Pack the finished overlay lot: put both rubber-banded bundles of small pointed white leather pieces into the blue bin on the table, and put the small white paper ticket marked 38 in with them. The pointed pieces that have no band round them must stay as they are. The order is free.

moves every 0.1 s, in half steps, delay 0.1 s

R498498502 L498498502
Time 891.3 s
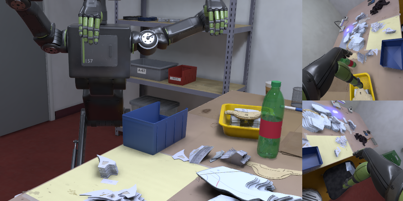C516 R451540577500600500507500400096t515488623i521606624m504606625r487607622l472604602e373504609 L556533606499600500493500600096t515512623i521394624m504394625r487393622l472396602e568526691

L500500500
L508508497500494502500
L521520492502486504500
L536538486503478508500e516538486
L547556479503472510500e523560476
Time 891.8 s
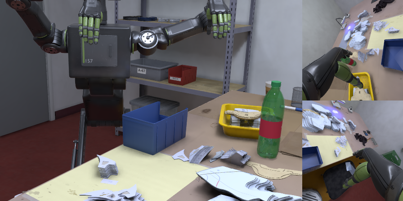C516 R451540577500600500507500400096t515488623i521606624m504606625r487607622l472604602e373504609 L560536605497600500486499599096t515512623i521394624m504394625r487393622l472396602e569528691

L552572470505466513500e522566468
L549586461507462513500e519568458
L542598450509458511500e518578448
L529602439509458509500e512578435
Re502498500 L512602427507458505500e505576426
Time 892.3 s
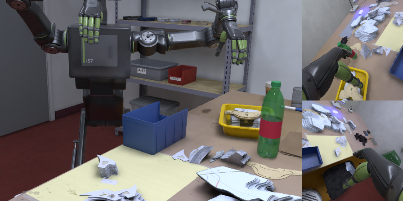C516 R451540577500600500507500400096t515488623i521606624m504606625r487607622l472604602e373504609 L573559594484599502454491588096t515512623i521394624m504394625r487393622l472396602e574547681

L495598419506460499500e495574417
L478584413503464494500e486562408
L462570411501468490500e479552407
L452550412496472485500e472540408
L445532415490476483500e468530414
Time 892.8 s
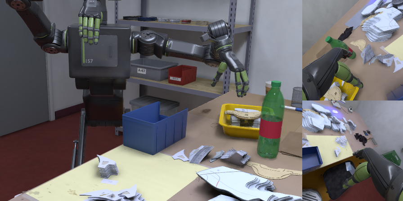C516 R451540577500600500507500400096t515488623i521606624m504606625r487607622l472604602e373504610 L569582571486599500427490568096t515512623i521394624m504394625r487393622l472396602e572565657

L442516423488480481500e467520424
L445504435486484482500e466514432
L452496448488488484500e470508446
L460492461489492489500e477502459
L472492477491496493500e485500474
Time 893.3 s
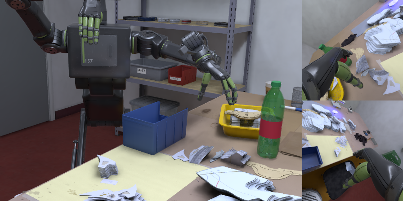C516 R451540577500600500507500400096t515488623i521606624m504606625r487607622l472604602e373504610 L556585551502599488417508555096t515512623i521394624m504394625r487393622l472396602e563570637

L487494492
L496496500498500498500
hold
hold
hold
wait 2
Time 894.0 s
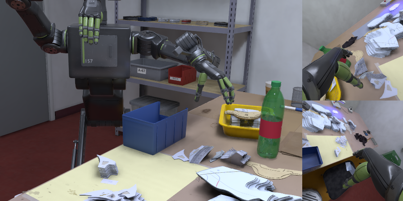C516 R451540577500600500507500400096t515488623i521606624m504606625r487607622l472604602e373504610 L554585549505599485417512554096t515512623i521394624m504394625r487393622l472396602e561570634

L496494504
hold
L496494504
hold
hold
L510510499t500496501i500504501m500505500r500505500l500503502
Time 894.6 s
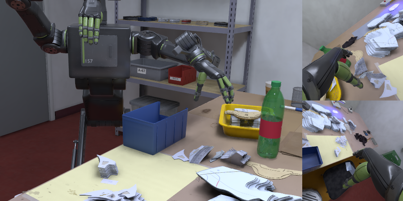C516 R451540577500600500507500400096t515488623i521606624m504606625r487607622l472604602e373504610 L553584549505599485417512554096t515512623i521394624m504394625r487393622l472396602e561570634

L525524495t500489501i500512501m500512500r500512500l500509505
L537536492i500514501m500512500r500512500
L546542489t500487500i500511500m500512500r500512500l501509504
L552550488t500496500i500501500m500501500r500506500
L556554488t500483501i500507501m500505500r500506500l501506502
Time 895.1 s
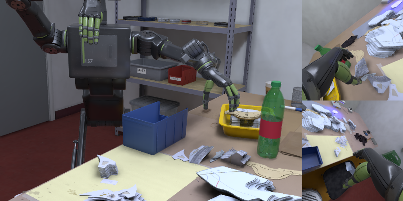C516 R451540577500600500507500400096t515488623i521606624m504606625r487607622l472604602e373504610 L561592547504599485417512554077t515500624i521409626m504407625r488407622l472405607e562572637

L553552490t500494500i500502500m500501500l500504501
L548546489t501481499i500510500m500506500r500503500
L539538490t500504499i500500499
L533532494i500500499m500503500
L527526495
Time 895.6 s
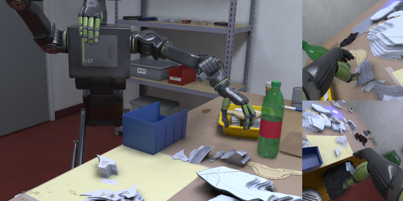C516 R451540577500600500507500400096t515488623i521606624m504606625r487607622l472604602e373504610 L575606543504599485416512554054t516483624i521417626m504413625r488413622l473411609e563575639

L521520496i500499500
L510510499
hold
hold
hold
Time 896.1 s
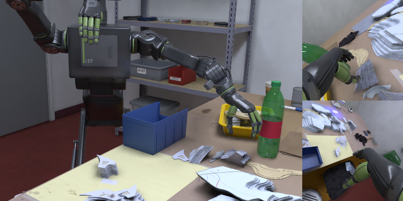C516 R451540577500600500507500400096t515488623i521606624m504606625r487607622l472604602e373504610 L580611542504599485417512554064t515493624i521414625m504414625r488413622l473411609e562577640

L498510498
L498528496500498500500
L499542494e491512491
L499550494500498500500e491512491
L496548496500498500500
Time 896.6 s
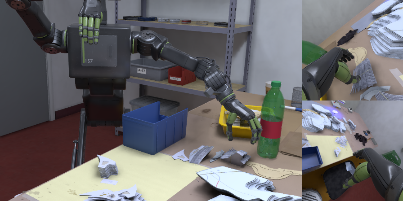C516 R451540577500600500507500400096t515488623i521606624m504606625r487607622l472604602e373504610 L580618541504599485416512553064t515493624i521414625m504414625r488413622l473411609e561579639

L498544500
L500536502
L498530502
L496522502
L498514504
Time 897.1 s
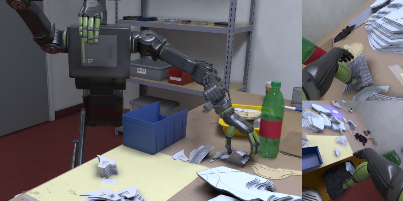C516 R451540577500600500507500400096t515488623i521606624m504606625r487607622l472604602e373504610 L580630540504599485415512552064t515493624i521414625m504414625r488413622l473411609e559582638

L498506504
L500504502
L500502502500500498500t500499501
Lt500498501
hold
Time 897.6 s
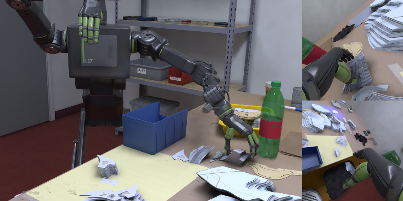C516 R451540577500600500507500400096t515488623i521606624m504606625r487607622l472604602e373504610 L580630540504599485416512552066t515494624i521414625m504414625r488413622l473411609e559583638

Lt500495500i500505500m500505500r500505500l500506500
L500498502t500496500
L500494502t500496500i500505500m500505500r500505500l500505500
L500492500t500496500i500505500m500505500r500505500l500505500
Lt500496500i500505500m500505500r500505500l500506500
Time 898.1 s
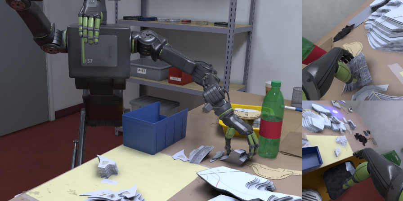C516 R451540577500600500507500400096t515488623i521606624m504606625r487607622l472604602e373504610 L580630540504599485416511552059t515492625i521419625m504419625r488419622l473418609e559583638

Lt500495500i500505500m500505500r500505500l500505500
Lt500495500i500505500m500505500r500505500l500505500
L500498502t500495500i500505500m500505500r500505500l500505500
Lt500494500i500505500m500505500r500505500l500505500
Li500505500m500505500r500505500l500505500
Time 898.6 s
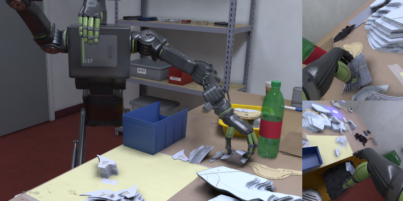C516 R451540577500600500507500400096t515488623i521606624m504606625r487607622l472604602e373504610 L580630540505599485416512552048t515490624i521427625m504427625r488427622l472427609e559583638

Lt500494500i500505500m500505500r500505500l500505500
Lt500498500i500505500m500501500r500505500l500505500
Lt500495499i500501499m500502499r500505500
Lt500487499i500504499m500503499
Lt500479497i500507498m500505498r500502499
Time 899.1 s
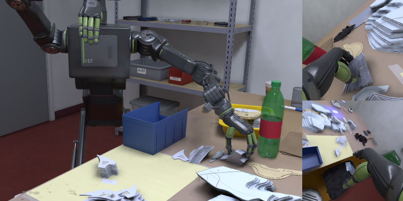C516 R451540577500600500507500400096t515488623i521606624m504606625r487607622l472604602e373504610 L580630540505599485416512552044t516490624i521431625m504430625r488434622l472433609e559583638

Lt500478497i500508498r500503499
Lt500479497i500510498m500508498l500502500
Lt499480497i499511497
Ll500502500
Li499510498r500503499
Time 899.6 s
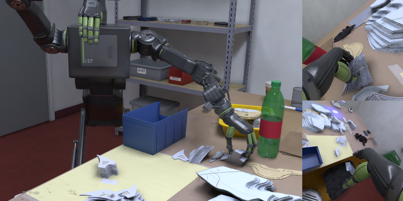C516 R451540577500600500507500400096t515488623i521606624m504606625r487607622l472604602e373504610 L580629540505599485415512552038t517485624i521433625m504432625r487435621l472435609e559583638

hold
L500498502
L500492502
L500482502
L498462502t499485498i500508498
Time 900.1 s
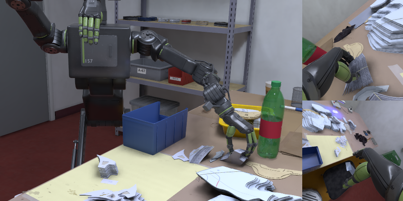C516 R451540577500600500507500400096t515488623i521606624m504606625r487607622l472604602e373504610 L580628540505599485416512552035t516483624i521434625m504432625r487436621l472436609e559583638

L496444502t499488498i500507498m500505498r501501500
L494430501
L494424503t499486498
L494426503t500484497i500508497
L493434505t500482497i500509497m501506498r500502500e506474497
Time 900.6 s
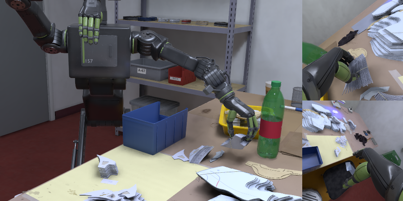C516 R451540577500600500507500400096t515488623i521606624m504606625r487607622l472604602e373504610 L580613541505599485416512552036t515484624i521434625m504433625r488436621l472436609e561578638

L491444505
L492454503
L494472501r500503499
hold
hold
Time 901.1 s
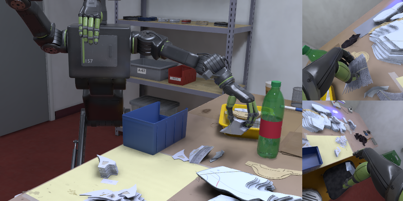C516 R451540577500600500507500400096t515488623i521606624m504606625r487607622l472604602e373504610 L578602541505599485416512552036t515484624i521434625m504432625r487436621l472436609e562573637

L483486508500500502500
L466474516
L449464522502500502500
L437460527
L422460531504500502500
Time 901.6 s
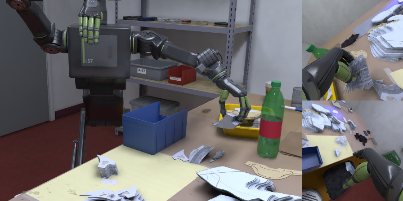C516 R451540577500600500507500400096t515488623i521606624m504606625r487607622l472604602e373504610 L570597545504599486415511552036t515484624i521434625m504432625r487437621l472436609e562573637

L411462538504502502500
L403468541504502504500e495496489
L398478543504500504500e490498483
L399486541504500504500t501482497r501501500e483506476
L397492540506502505500e483500474
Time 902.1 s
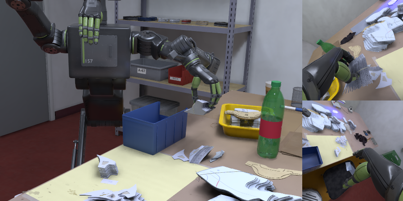C516 R451540577500600500507500400096t515488623i521606624m504606625r487607622l472604602e373504610 L545589555501599488416507553036t515484624i521434625m504432625r487437621l472436609e561572635

L394496542e487480472
L395496540504502502500e488454468
L395494540504502504500e490432469
L394496542504502504500e482424464
L398504543506500505500e474434461
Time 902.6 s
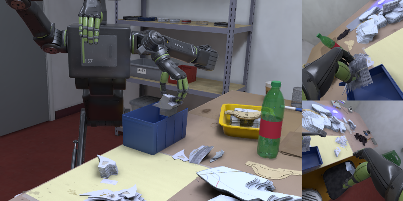C516 R451540577500600500507500400096t515488623i521606624m504606625r487607622l472604602e373504610 L518589566498600491416503554036t515484624i521434625m504432625r488436621l472436609e558564628

Re500496500 L407518540e466448460
Re500500500 L437552525e475468475
L468586512502502500500e489484489
L489592505t502482497e496500496
Re500502498 L496586504e496522496
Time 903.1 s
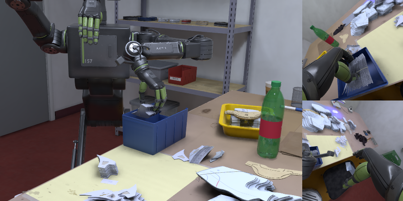C516 R451540577500600500507500400096t515488623i521606624m504606625r487607622l472604602e373504610 L501604573496600494416500555036t515484624i521434625m504432625r488436621l472436609e551552620

Re498500498 L498578502e496534496
L498568502
L498556502
L498544502
L500532502
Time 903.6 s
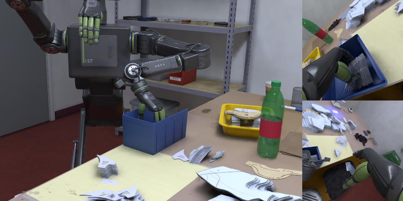C516 R451540577500600500507500400096t515488623i521606624m504606625r487607622l472604602e373504610 L501623573496600494416500555036t516483624i521434625m504432625r488436621l472436609e550560618

L498524502
L498512502
hold
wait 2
Lt500491499i499505499m500503499r500501500
Lt500499500i500501500m500501500r500501500
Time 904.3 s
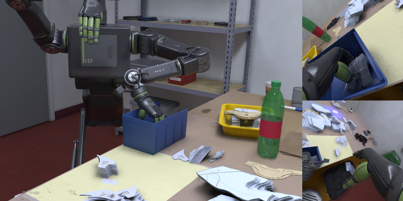C516 R451540577500600500507500400096t515488623i521606624m504606625r487607622l472604602e373504610 L501628573496600494416500555036t516483624i521434625m504432625r488436621l472436609e550563618

Lt500502500i500498500m500498500r500498500l500498500
Lt500504500i500496500m500496500r500495500l500495500
Lt500509500i500486500m500486500r500487500l500486501
Lt499510500i500481500m500484500r500481500l499480500
Lt499504500i500487500m500488500r500484500l500484500
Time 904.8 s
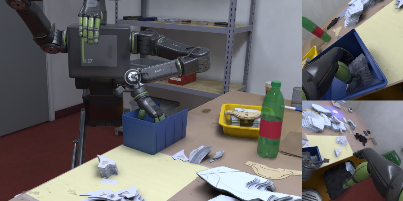C516 R451540577500600500507500400096t515488623i521606624m504606625r487607622l472604602e373504610 L501628573496600494416500555052t516491625i521424625m504423626r488427622l472426610e550563618

Lt499499500i500495500l501491499
Lm500499500
hold
L498492502l500499500
L498480502
L498464502
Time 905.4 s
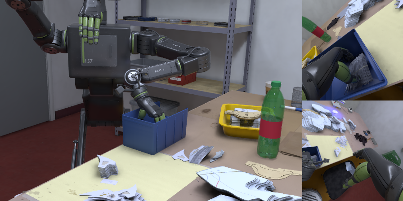C516 R451540577500600500507500400096t515488623i521606624m504606625r487607622l472604602e373504610 L501627573496600494416500555062t515492625i521415625m504415626r488415621l473413609e550563618

L498450502e504472500
L498434502e504462500
L500416502e506462503
L504406498e505446507
L513404493502500500500e509428513
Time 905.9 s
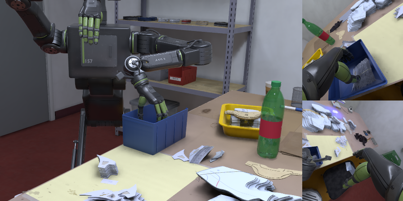C516 R451540577500600500507500400096t515488623i521606624m504606625r487607622l472604602e373504610 L501612573496600494416500555062t515492625i521415625m504415626r488415621l472412609e551555619

L536424482506498501500e513430524
L566460467510494501500e524460533
L585486458514492502500e527490531
L594496454516492502500e520502522
L592500454514494500500
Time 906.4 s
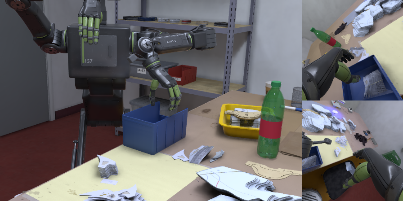C516 R451540577500600500507500400096t515488623i521606624m504606625r487607622l472604602e373504610 L514597567495600501414495551062t515492625i521415625m504415626r488415621l472412609e555542625

L588506456512494499500
L581514459512494499500
L573524464512494501500
L560532471512494501500
R498498502 L547536475510494499500
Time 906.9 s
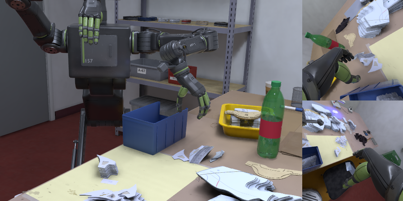C516 R451540577500600500507500400096t515488623i521606624m504606625r487607622l472604602e373504609 L538600555492599514412487545062t515492625i521415625m504415626r488415621l472412609e557545626

L536536482508496499500
L528534487506496499500
L521528490504496498500
L515522494502498500500
L508512497
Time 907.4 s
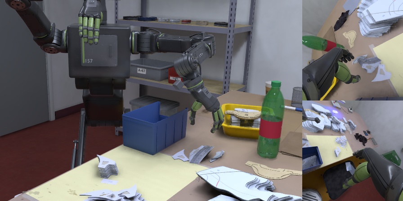C516 R451540577500600500507500400096t515488623i521606624m504606625r487607622l472604602e373504610 L548610550491597522410483540062t515492625i521415625m504415626r488415621l472412609e554549622

hold
L498498502500500498500
hold
L498496502500500500500
L498506500t500504500i500496500m500496500r500495500l500496499
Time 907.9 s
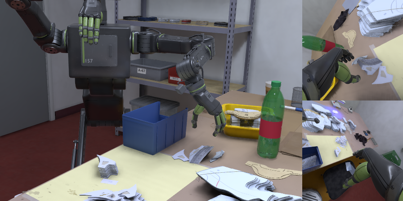C516 R451540577500600500507500400096t515488623i521606624m504606625r487607622l472604602e373504610 L550612549491597522410483540062t515492625i521415625m504415626r488415621l472412609e553550621

L498522498
L498536496
L501546494
L498548496
L496542500
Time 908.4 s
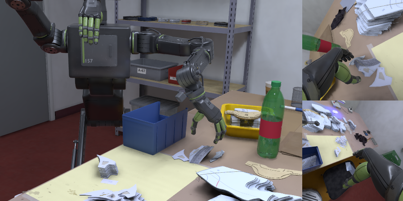C516 R451540577500600500507500400096t515488623i521606624m504606625r487607622l472604602e373504609 L550620548491597523410482540069t515495625i521411625m504411626r488410621l472408608e552554620

L496532502
L496524504
L496514504
L498504502
hold
